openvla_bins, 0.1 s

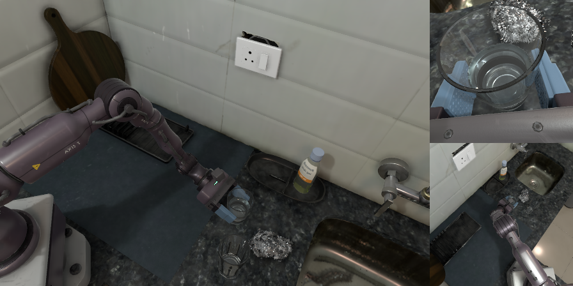R 60 175 784, 76 64 -10, -57 59 -57, 63. Camera 749, 6 -66 -75

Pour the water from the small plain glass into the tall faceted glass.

130 122 120 128 128 128 160
